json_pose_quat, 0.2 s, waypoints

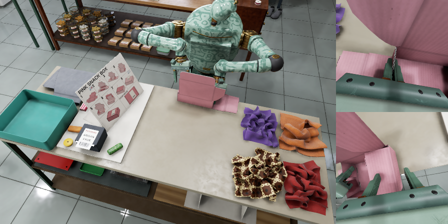R 540 -120 893, 44 17 -88, -4 -98 -21, 65. L 610 93 835, 65 -3 -76, -8 -100 -3, 3. Base. Camera 1585 67 1927, -60 -16 -78, -25 97 0
{"right": {"position": [0.540, -0.120, 0.893], "rotation": [0.100, -0.968, 0.046, -0.224], "gripper": 0.065}, "left": {"position": [0.610, 0.093, 0.835], "rotation": [0.001, -0.937, 0.046, -0.347], "gripper": 0.003}, "base": [0.000, 0.000, 0.000]}

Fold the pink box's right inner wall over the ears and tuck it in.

{"right": {"position": [0.549, -0.116, 0.842], "rotation": [-0.003, -0.975, 0.023, -0.220]}, "left": {"position": [0.611, 0.094, 0.825], "rotation": [0.014, -0.930, 0.052, -0.364], "gripper": 0.000}}
